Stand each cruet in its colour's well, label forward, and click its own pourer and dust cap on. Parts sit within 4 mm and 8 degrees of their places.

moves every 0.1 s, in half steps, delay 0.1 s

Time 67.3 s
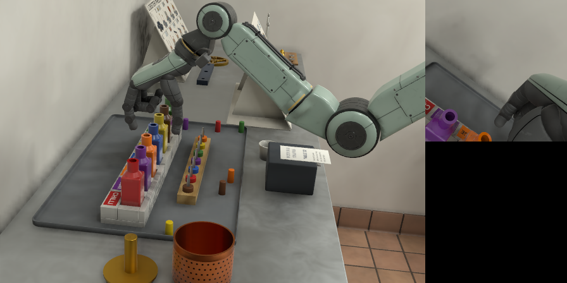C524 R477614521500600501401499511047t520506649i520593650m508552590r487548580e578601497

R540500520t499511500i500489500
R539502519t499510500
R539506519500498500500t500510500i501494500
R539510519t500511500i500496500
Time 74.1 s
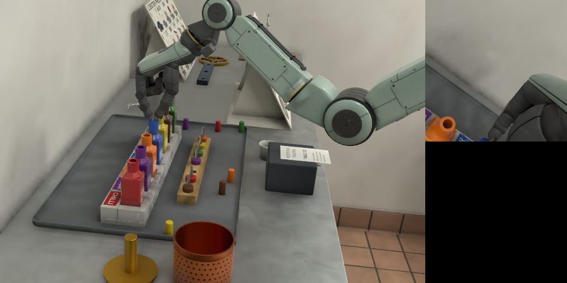C524 R476609535495600500401495511000t519546648i522570651m508554576r487551567e576596505

R533438510t500491500i499508499m500500502r500498506
R555484517t500491500m500499509r500499506
R571544522m500499506r500499507
R575580524i500501500m500497506r500499507
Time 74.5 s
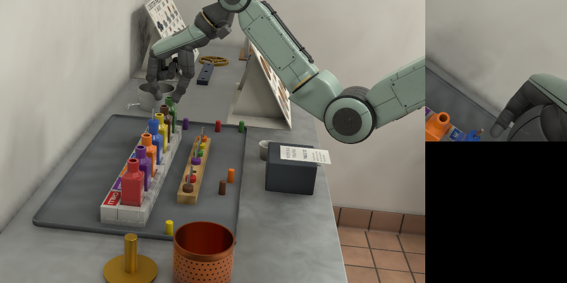C524 R487606539495600501401495511009t519537648i521578650m508552582r487549574e582601507

R567590523t501498500m500498505
R552588516500500500500
R538580511
R524562505m500501502r500500501
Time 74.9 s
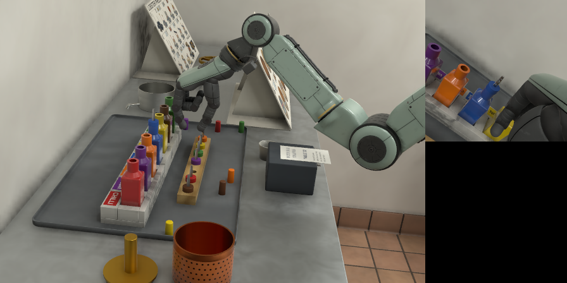C524 R499625543494600501401494511010t520535648i521578650m508550587r487548579e596612504

R510542503
R501520502
Rm500501501
Rm500501501
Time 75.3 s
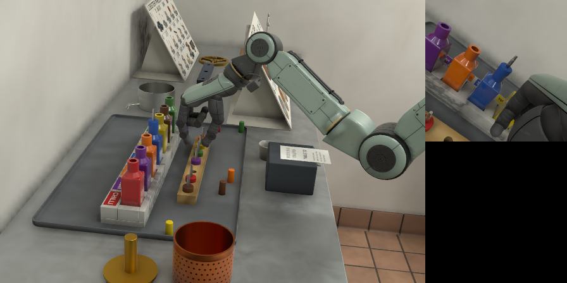C524 R500631543495600501401495511011t520535648i521577650m508552589r487548580e598614503

Rm500501501
R500502500
R500514500t500504500i500496500
R502526499
R502530499i500496500
R500528500t499503500i500496500
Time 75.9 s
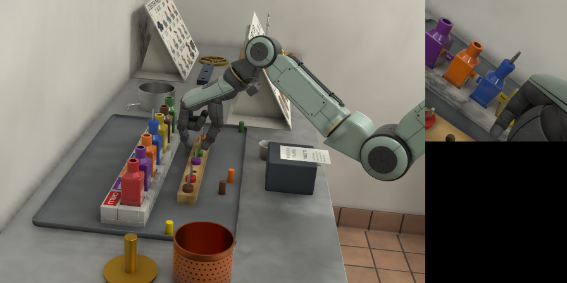C524 R500635543495600500401495511006t520538648i521574650m508552589r487548580e600615502

R500520500t499503500i500496500
R500512500i501496500
Rt500503500i500496500
Rt500503500i500496500
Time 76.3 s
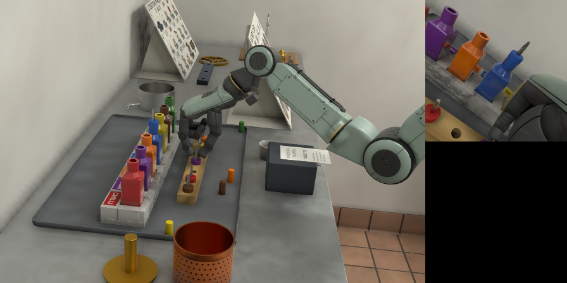C524 R500638543495600501401495511001t519541648i522570650m508552589r487548580e600616501

Rt500503500i500496500
Rt500503500i500495500
Rt500499500i500499500
Rt501503499i501496498m500500499r500500499
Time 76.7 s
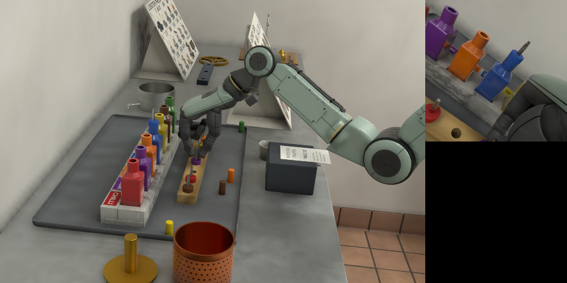C524 R500638543495600501401495511000t519543649i522566651m508552589r487548580e600616501

R500498500t501507498i501493497m500500496r500500496
R499476498t501509497i501493497
R496448495i501493498m500500496r500500496
R482422476m500500496r500500497
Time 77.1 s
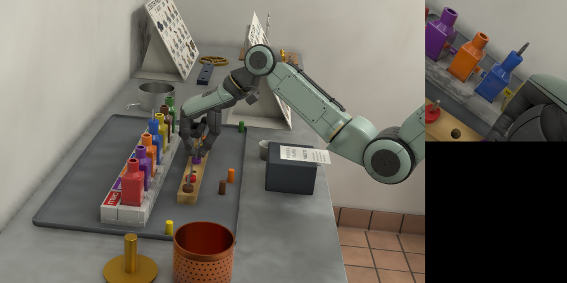C524 R500635543494600501401494511000t519544648i522565650m508552586r487548576e599615502

R465406454t501506498i501494498m500500496r500500497
R450410430i501493497m500500496r500500497
R439426415t501507498i501492497m500500496r500501497
R432438406m500500496r500501497
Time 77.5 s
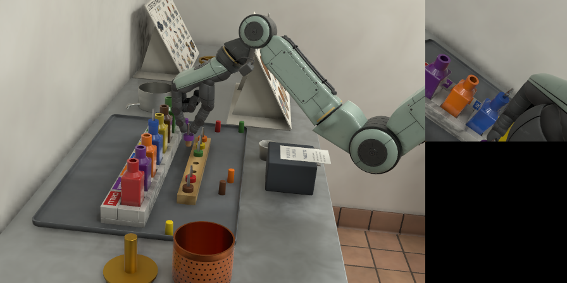C524 R491616531494600501401494511000t519544648i522565650m508552581r487548572e587608500

R431446404i501493498m500500497r500501497
R432456409t501505499i501496499m500501498
R438466417t501506499i501495499r500501498
R457490439t501503499i501497499m500501500r500502500
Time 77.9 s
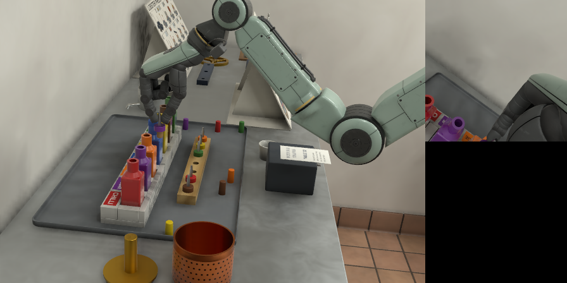C524 R476605510495600501401495511000t519544648i522566650m508553577r487549569e574599491

R476510465t501502500i500497499m500500502r500501501
R490514487t501503499i500496498m500500503r500500502
Rt500503499i500497499r500499502
Rm500500502r500499502
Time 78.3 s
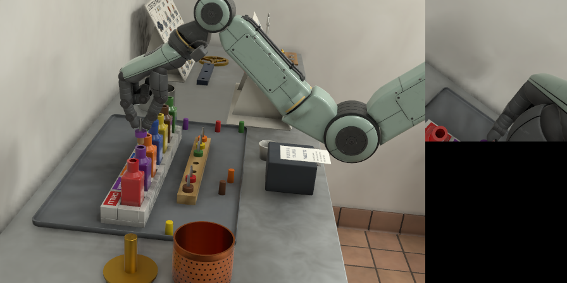C524 R471606504495600501401495511000t520544648i522566650m508553579r487550570e573599489

Rm500500502
Rr500500501
R501508502
R501518502
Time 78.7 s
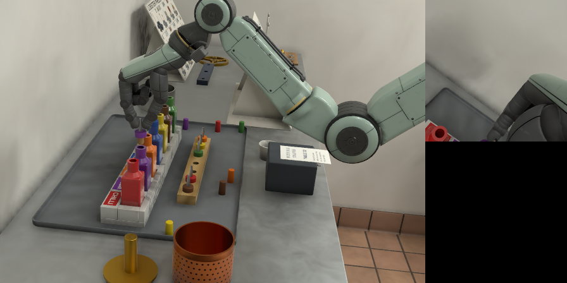C524 R471606504495600501401495511000t519544648i522566650m508553581r487550572e574599489

R503522500
R500522500
R500516500
R500514500
